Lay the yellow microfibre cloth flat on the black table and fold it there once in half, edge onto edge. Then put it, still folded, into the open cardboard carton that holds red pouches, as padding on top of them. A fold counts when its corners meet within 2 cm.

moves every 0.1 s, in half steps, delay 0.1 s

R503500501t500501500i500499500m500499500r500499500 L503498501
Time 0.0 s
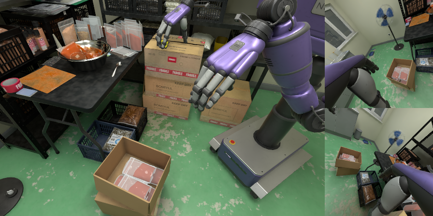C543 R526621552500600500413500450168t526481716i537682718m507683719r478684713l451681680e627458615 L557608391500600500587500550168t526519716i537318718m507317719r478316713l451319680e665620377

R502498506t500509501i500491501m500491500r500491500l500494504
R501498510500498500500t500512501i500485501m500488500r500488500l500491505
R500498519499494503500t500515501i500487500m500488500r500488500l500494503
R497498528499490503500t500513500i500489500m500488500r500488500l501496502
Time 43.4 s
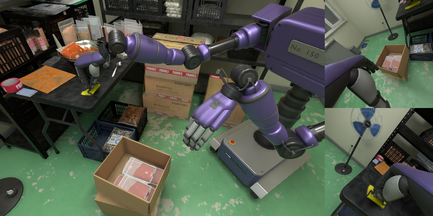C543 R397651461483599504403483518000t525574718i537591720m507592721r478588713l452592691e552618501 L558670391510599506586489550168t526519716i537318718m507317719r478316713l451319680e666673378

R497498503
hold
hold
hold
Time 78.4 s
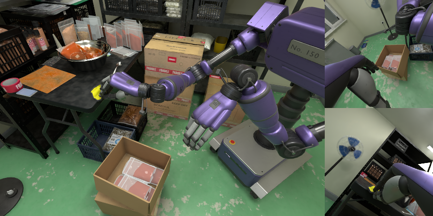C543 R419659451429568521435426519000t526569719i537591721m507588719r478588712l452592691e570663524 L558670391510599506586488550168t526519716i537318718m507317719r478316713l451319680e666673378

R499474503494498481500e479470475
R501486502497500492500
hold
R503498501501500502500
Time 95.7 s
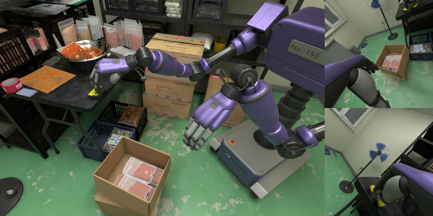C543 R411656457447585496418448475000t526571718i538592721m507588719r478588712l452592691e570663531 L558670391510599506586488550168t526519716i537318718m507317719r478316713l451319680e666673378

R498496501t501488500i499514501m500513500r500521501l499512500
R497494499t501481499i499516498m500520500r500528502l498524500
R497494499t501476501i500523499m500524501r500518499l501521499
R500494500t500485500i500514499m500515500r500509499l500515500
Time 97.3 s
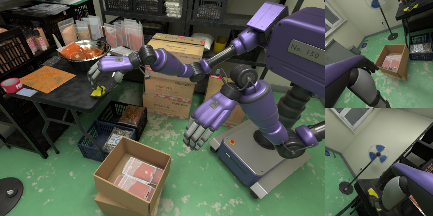C543 R416651456447585496419448475045t526546718i537617719m507618719r478618713l452622691e571664531 L558670391510599506586488550168t526519716i537318718m507317719r478316713l451319680e666673378

hold
hold
hold
hold
R506492504
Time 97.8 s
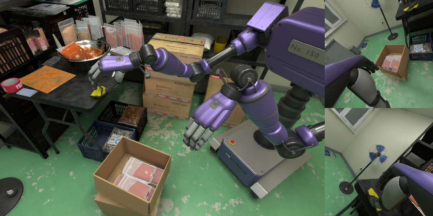C543 R417651455447585496418448475045t526546718i537617719m507618719r478618713l452622691e570664530 L558670391510599506586488550168t526519716i537318718m507317719r478316713l451319680e666673378

R508488506
R511482509
R513480513499502498500
R511480515498508494500
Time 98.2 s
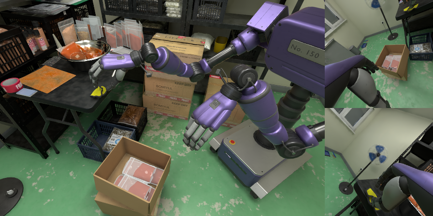C543 R419648457447585496418448475045t526546718i537617719m507618719r478618713l452622691e571664532 L558670391510599506586488550168t526519716i537318718m507317719r478316713l451319680e666673378

R507482515496514489500
R504482513497522484500
R503482514496526482500
R504480511496528482500
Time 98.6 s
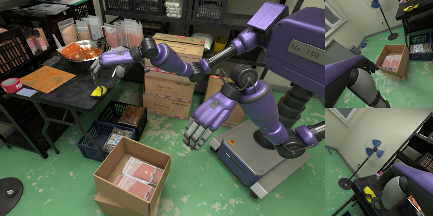C543 R420645460456590500411456490045t526546718i537617719m507618719r478618713l452622691e568660524 L558670391510599506586488550168t526519716i537318718m507317719r478316713l451319680e666673378

R503482514496528482500
R503482514496526482500
R503482514497526484500
R504486511500520487500
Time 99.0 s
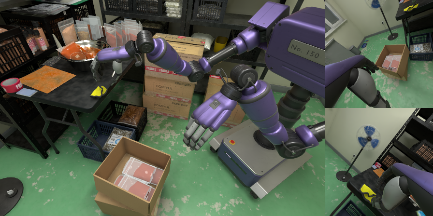C543 R421642464468595503406468511045t526546718i537617719m507618719r478618713l452622691e563651513 L558670391510599506586488550168t526519716i537318718m507317719r478316713l451319680e667673378

R504488507501512491500
R503494503501506496500
hold
hold
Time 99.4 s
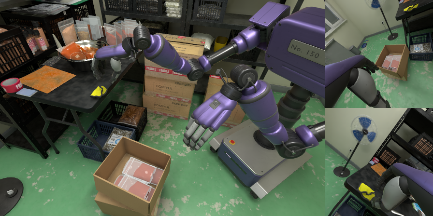C543 R422641465473596504405473517045t526546718i537617719m507618719r478618713l452622691e562647510 L558670391510599506586488550168t526519716i537318718m507317719r478316713l451319680e666673378

hold
hold
R499498498502494499500t500504500i500496500m500495500r500496500l500495500
R496500495504484499500t500512500i500488500m500488500r500488500l500487500
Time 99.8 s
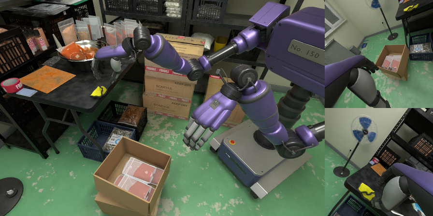C543 R422641465473596505405473515043t526547718i537616719m507617719r478617713l452620691e561647510 L558670391510599506586488550168t526519716i537318718m507317719r478316713l451319680e666673378

R491502492506476500500i500488500m500488500r500488500l500487500
R490504491506468500500t500511500i500489500m500494500r500489500l500494500e489490523
R490506489506466498500t500503500m500494500r500495500l500496500
R489504491506466498500t500503500r500497500
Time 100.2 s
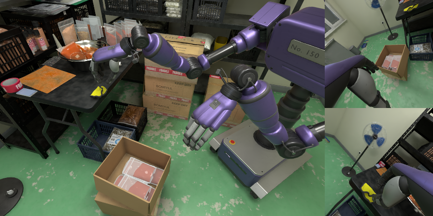C543 R419643462474596506404474491017t527560718i537602720m507604720r478603713l451608691e559645516 L558670391510599506586488550168t526519716i537318718m507317719r478316713l451319680e666673378

R490502489504466499500i500498499m500499499
R490502491504466501500t500506499i500497499m500499499
R490504491504466501500t500502500i500501500
R488506489504466499500
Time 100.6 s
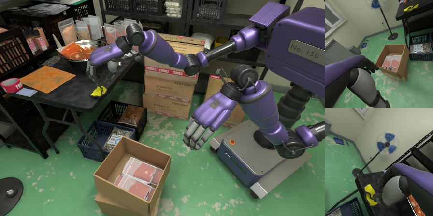C543 R416645459475597505409478464010t527564717i537600719m507601719r478602713l451606691e557641520 L558670391510599506586488550168t526519716i537318718m507317719r478316713l451319680e667673378

R489504491504466499500
R490502491504466501500
R490502491504466501500
R488504489504466501500
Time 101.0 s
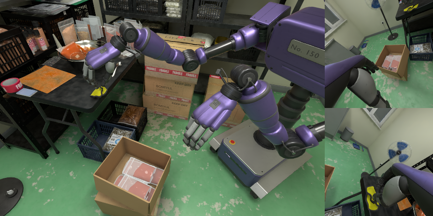C543 R413647457476597505422484440012t526563718i537602719m507601719r478602713l451606691e553634522 L558670391510599506586489550168t526519716i537318718m507317719r478316713l451319680e667673378

R488504489504468499500
R490504491504468499500
R492502490504466501500
R492504490504468501500
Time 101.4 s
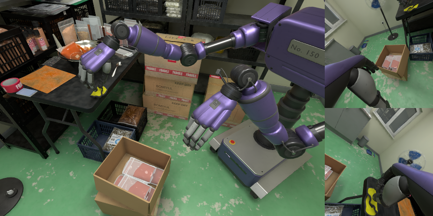C543 R410649454477597505441490420012t526563718i537602719m507601719r478602713l451606691e549621520 L558670391510599506586489550168t526519716i537318718m507317719r478316713l451319680e667673378

R495508491503476501500
R498514494501484502500
R502524499501492502500
R504530501
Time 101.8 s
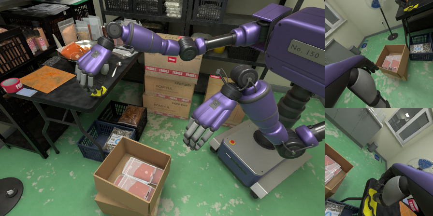C543 R409653452477597504453493412012t526563718i537602719m507601719r478602713l451606691e547613517 L558670391510599506586488550168t526519716i537318718m507317719r478316713l451319680e667673378

R504526501
R504520501
R505514503498500501500
R504510501
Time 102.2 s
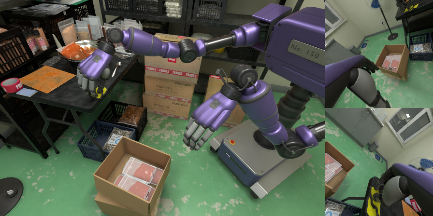C543 R409658452477597504453492412012t526563718i537602719m507601719r478602713l451606691e548618518 L558670391510599506586488550168t526519716i537318718m507317719r478316713l451319680e666673378

R503506503
R505504503t500495500i500504500m500505501r500505500l500504500
R506504504502498499500t500484500i500513500m500513501r500513500l501512500
R506504506t500473500i500516500m500520501r501512499l500518500
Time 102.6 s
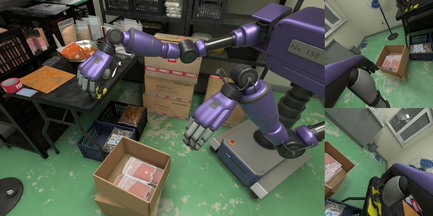C543 R409659452477597504453492412021t526560717i537607719m507607719r478608713l452611692e548618518 L558670391510599506586488550168t526519716i537318718m507317719r478316713l451319680e666673378

R507502508502498499500t500470500i500517500m500516500r500514500l501514500
R506502511501498497500t501477499r500511500l500510499
R506502511501498497500t501486499m500503499
R507502508t502493500m500501500r500503500
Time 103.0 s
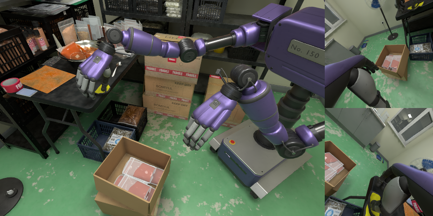C543 R410659454478597505455494411067t525530716i537624719m507623719r478624712l452628691e548616518 L558670391510599506586488550168t526519716i537318718m507317719r478316713l451319680e666673378

R509502508500498500500t502498501
R507502508500496500500t502502501
R507502508t502503502
R507502508500500500500t501504502
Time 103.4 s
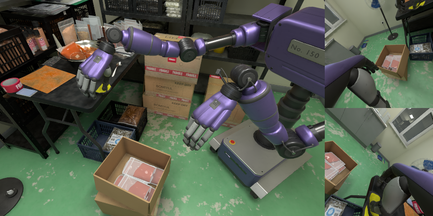C543 R410659455478597505457495410065t526532717i537624719m507624719r478624712l452628691e548616519 L558670391510599506586488550168t526519716i537318718m507317719r478316713l451319680e666673378

R507502508t501504502
R505502509499500498500t501504501
R505504509t501503500
R507504508500500500500t500502500
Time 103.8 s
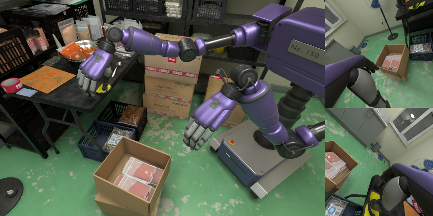C543 R411658456479598506456496410059t527538718i537624719m507624719r478624712l452628691e548615519 L558670391510599506586488550168t526519716i537318718m507317719r478316713l451319680e666673378

R507504508t500502500
R506502506
hold
hold
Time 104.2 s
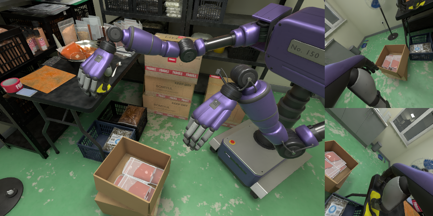C543 R411659457478597506456496410056t527542718i537624719m507624719r478624712l452628691e548617520 L558670391510599506586488550168t526519716i537318718m507317719r478316713l451319680e666673378

Rt500498500
hold
Rt500497500
R505502503
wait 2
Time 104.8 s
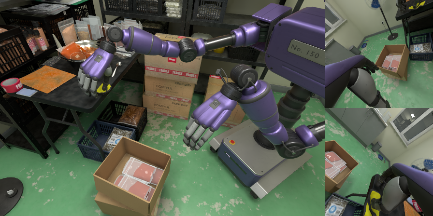C543 R411659457478597506456496410057t526541717i537624719m507624719r478624712l452628691e548617520 L558670391510599506586488550168t526519716i537318718m507317719r478316713l451319680e666673378

R501502502t500497501
R498502501501500502500
R493502498499500504500
R491502497498500507500
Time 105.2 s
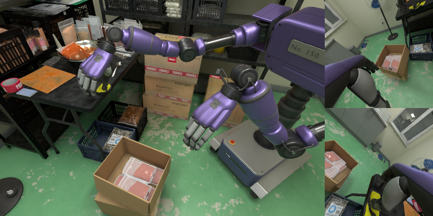C543 R410659457478597507456496410059t526539718i537624719m507624719r478624712l452628691e548616519 L558670391510599506586488550168t526519716i537318718m507317719r478316713l451319680e666673378

R489502498498500507500
R491502497498500507500t500501499
R491500497498500507500
R491502497498500507500
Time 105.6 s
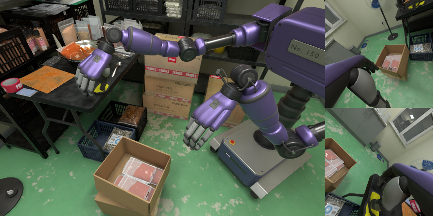C543 R407658456474596507456495410059t526538718i537624719m507624719r478624712l452628691e548615518 L558670391510599506586488550168t526519716i537318718m507317719r478316713l451319680e666673378

R495498497t501501500
R500496500499498504500t501504500i500497500m500496500r500497500l500496500
R503486501i500496500
R503476503t500500501i500501500m500499500r500496500l500496500
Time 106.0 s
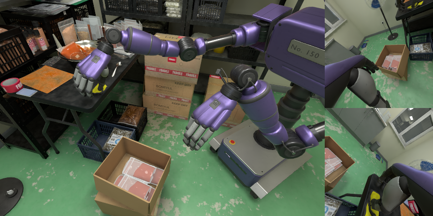C543 R405658455471596507457494410055t526541717i537622719m507621719r478623712l452626691e548615518 L558670391510599506586488550168t526519716i537318718m507317719r478316713l451319680e666673378

R503468501t500503500i500499500m500499500r500495500l500495500
R505466503498502501500t500502500r500500501l500500501
R508470504497506499500t500504499m500498499r500497500l500497500
R507476508496512499500t500501500m500501500r500502500l500502500
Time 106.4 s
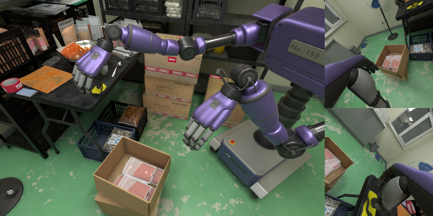C543 R405652455471595506456493411050t527543718i537621719m507620719r478619713l452623691e547613518 L558670391510599506586488550168t526519716i537318718m507317719r478316713l451319680e666673378

R511482513492522501500m500501500
R515488520490530501500
R516492522490532501500
R515492520490532501500
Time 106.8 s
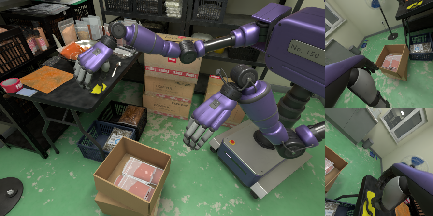C543 R407648459471596505440486421050t527544718i537620719m507620719r478621713l452624691e550627524 L558670391510599506586488550168t526519716i537318718m507317719r478316713l451319680e666673378

R515490518491532499500
R515490520491532499500
R515490520491532499500
R515492520491532499500
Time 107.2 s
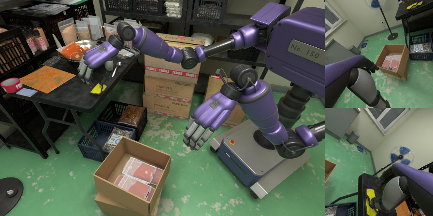C543 R410646463471596504422479441050t527544718i537620719m507620719r478621713l452624691e554638527 L558670391510599506586488550168t526519716i537318718m507317719r478316713l451319680e666673378

R515492518493530498500
R515492518493530498500
R515490518493532498500
R515490520493532498500
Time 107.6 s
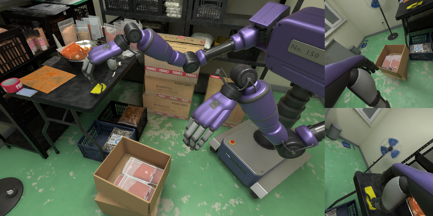C543 R413645467471596503410474464050t527544718i537620719m507620719r478621713l452624691e558644526 L558670391510599506586488550168t526519716i537318718m507317719r478316713l451319680e666673378

R515490518493532498500
R517492518493532498500
R516490518493532498500
R515490518493532498500
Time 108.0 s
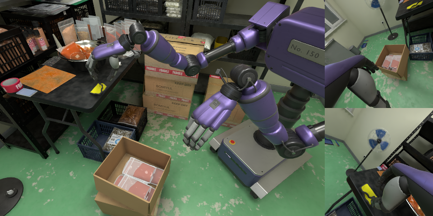C543 R416643472471596501405472490050t527544718i537620719m507620719r478621713l452624691e560648523 L558670391510599506586488550168t526519716i537318718m507317719r478316713l451319680e666673378

R511490515495526497500
R510494509497518499500
R506496504
R503498501503502497500
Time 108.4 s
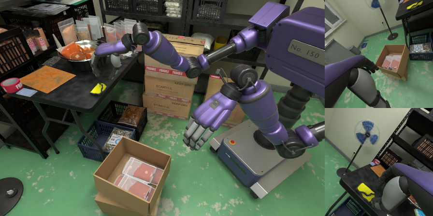C543 R418641475471596501405471509050t527544718i537620719m507620719r478621713l452624691e561649520 L558670391510599506586488550168t526519716i537318718m507317719r478316713l451319680e666673378

hold
hold
R494506500506500498500t500504500i500497500m500496500r500496500l500496500
R481514500509500495500t500505500i500496500m500495500r500495500
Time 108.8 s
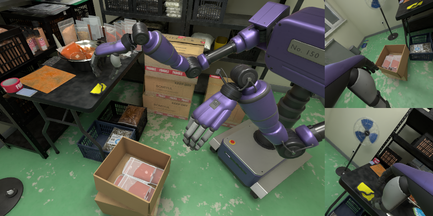C543 R418641475473596503404473508050t527544718i537620719m507620719r478621713l452624691e560647519 L558670391510599506586488550168t526519716i537318718m507317719r478316713l451319680e666673378

R469522502514502491500i500496500
R463526504520502489500i500499500m500499500
R461526503520500491500t500506499i500497500m500499500l500499500
R463528502518500492500t500501500i500499500
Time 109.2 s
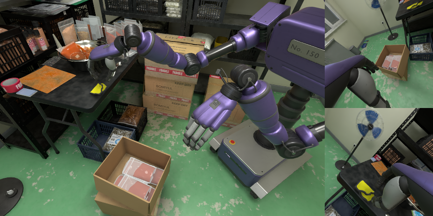C543 R411648476483597515402481507040t527549718i537616719m507616719r478616713l452620691e554634513 L558670391510599506586489550168t526519716i537318718m507317719r478316713l451319680e667673378

R472528505514500497500t499498500
R483526506509500501500
R495526504t500498500
R500524500
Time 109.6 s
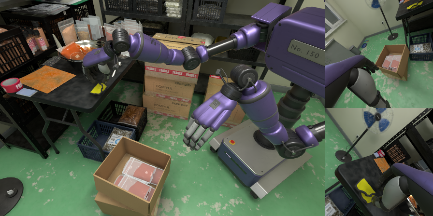C543 R406654477490596525401488506040t526549717i537615719m507615719r478616713l452620691e552626509 L558670391510599506586488550168t526519716i537318718m507317719r478316713l451319680e667673378

R504520501
R503516503
R503508501
R503504501t500503500i500497500m500496500r500496500l500496500
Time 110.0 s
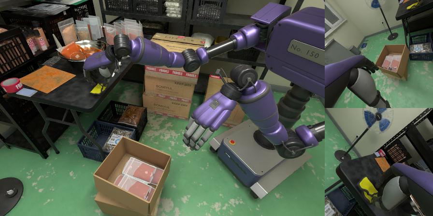C543 R405658477487596525401485505040t526549717i537615719m507615719r478616713l452620691e554630511 L558670391510599506586488550168t526519716i537318718m507317719r478316713l451319680e666673378

R504506501501500502500t500511500i500489500m500488500r500488500l500488500
R506504500i500489500m500488500r500488500l500488500
R509504501499500504500t501508500i500495500m500495500r500495500l500495500
R509502501499500504500t501502501i500496500m500498500r500498500l500498500
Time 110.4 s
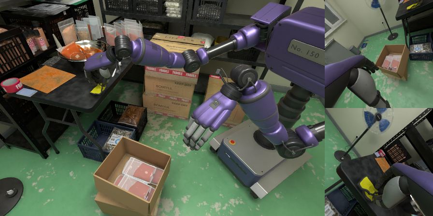C543 R406659477486596525401484505018t525559717i537605719m507603719r478604713l452608691e555633512 L558670391510599506586488550168t526519716i537318718m507317719r478316713l451319680e666673378

R509502503499500504500t501502501
R509502501501500504500t501504499i500495499m500497499r500493500l500493500
R509502501501500504500t502512496i500492497m500494498r500492500l500492500
R509504503501500504500t502510497i500493498
